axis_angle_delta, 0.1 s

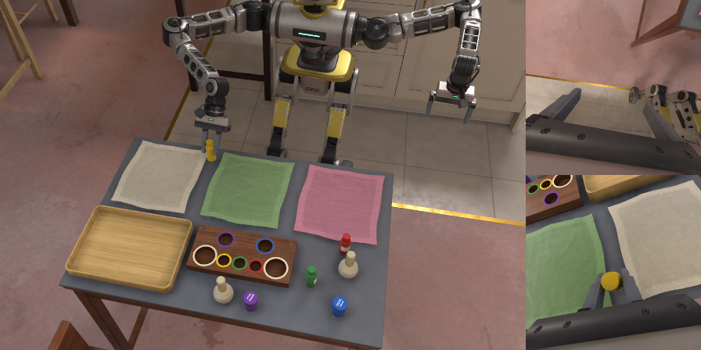R 559 -223 77, 58 0 -82, 0 -100 0, 29. L 259 502 132, 0 0 -100, 0 -100 0, 110. Base. Camera 1564 294 1300, -60 -20 -77, -28 96 -3

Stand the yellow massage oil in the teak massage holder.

right position: -0.5 2.3 2.4; rotation: 0.14 0.28 0.95 1.6; gripper: 2.5
left position: 0.0 0.0 0.0
